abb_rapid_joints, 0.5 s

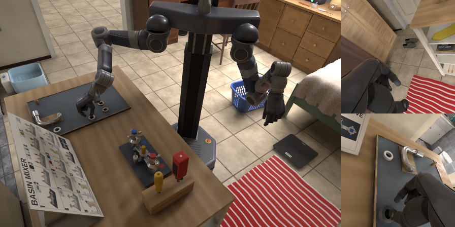R joints 87 84 -102 104 45 -84 98, 396 -506 876, 0 0 -100, 26 -96 0, 6, tips 15 32 124, 15 62 126, 6 44 75, -10 40 66, -22 39 60. L joints 80 32 -38 130 47 -113 -5, 346 349 956, 0 0 -100, -100 0 0, 18, tips 15 -24 125, 15 -69 125, 6 -44 74, -10 -40 66, -22 -39 59. Torso joints 539. Base. Camera 1145 0 1693, -71 -8 -70, -16 99 4
T_ROB_R: MoveAbsJ [87.1,84.3,-101.8,103.7,44.5,-83.6,98.0], vmax, fine, tool0;
T_ROB_R: g_MoveTo 5.8;
T_ROB_R: Set_thumb [15.1,31.8,124.2];
T_ROB_R: Set_index [15.3,61.6,125.6];
T_ROB_R: Set_middle [6.5,43.6,74.5];
T_ROB_R: Set_ring [-9.7,40.5,66.2];
T_ROB_R: Set_little [-21.5,39.0,59.8];
T_ROB_L: MoveAbsJ [80.3,31.7,-38.5,130.4,46.9,-112.8,-5.3], vmax, fine, tool0;
T_ROB_L: g_MoveTo 17.6;
T_ROB_L: Set_thumb [15.3,-23.9,124.6];
T_ROB_L: Set_index [15.3,-69.3,125.4];
T_ROB_L: Set_middle [6.2,-43.7,74.3];
T_ROB_L: Set_ring [-10.0,-40.0,66.0];
T_ROB_L: Set_little [-21.6,-38.9,59.5];
Set_torso [539.2];
Set_base [0.0,0.0,0.0];

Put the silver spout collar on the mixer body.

T_ROB_R: MoveAbsJ [86.5,83.2,-104.0,102.6,42.8,-82.1,99.4], vmax, fine, tool0;
T_ROB_R: g_MoveTo 6.4;
T_ROB_R: Set_thumb [15.1,31.4,124.4];
T_ROB_R: Set_index [15.2,62.0,125.7];
T_ROB_R: Set_middle [6.4,43.6,74.6];
T_ROB_R: Set_ring [-9.8,40.5,66.4];
T_ROB_R: Set_little [-21.3,39.1,59.9];
T_ROB_L: MoveAbsJ [80.0,32.1,-38.4,130.3,47.0,-113.0,-4.9], vmax, fine, tool0;
T_ROB_L: g_MoveTo 17.5;
T_ROB_L: Set_thumb [15.1,-24.0,124.7];
T_ROB_L: Set_index [15.2,-68.5,125.0];
T_ROB_L: Set_middle [6.1,-43.0,73.9];
T_ROB_L: Set_ring [-10.0,-40.0,65.9];
T_ROB_L: Set_little [-21.4,-38.8,59.5];
Set_torso [538.0];
Set_base [0.1,0.2,0.0];
